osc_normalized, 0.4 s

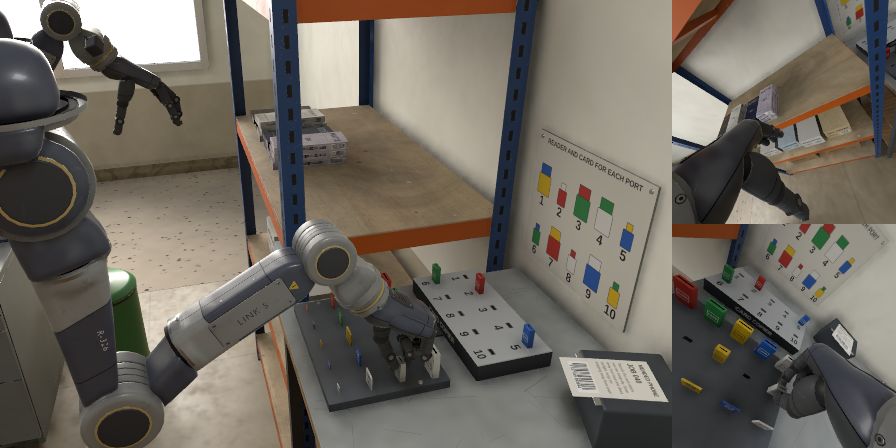R 486 -270 33, 0 0 -100, 96 -29 0, 0, tips 15 36 124, 16 55 125, 7 44 71, -10 41 63, -21 39 58. L 327 354 259, 0 0 -100, -100 0 0, 96, tips 15 12 123, 21 -106 124, 4 -106 125, -13 -107 122, -28 -104 102. Base. Camera 66 -790 583, 46 77 -44, 85 -52 -2

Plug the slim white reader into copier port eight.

[-0.004, 0.001, 0.082, 0.000, 0.000, 0.000, 1.00, 0.000, 0.000, 0.000, 0.000, 0.000, 0.000, 0.000, 0.001, -0.026, 0.000, 0.000, -0.019, 0.004, 0.003, -0.017, 0.000, 0.000, 0.000, 0.000, 0.000, 0.000, -1.00, 0.000, 0.000, 0.000, 0.000, 0.000, 0.000, 0.000, 0.000, 0.000, 0.000, 0.000, 0.000, 0.000, 0.000, 0.000, 0.000, 0.000, 0.000]
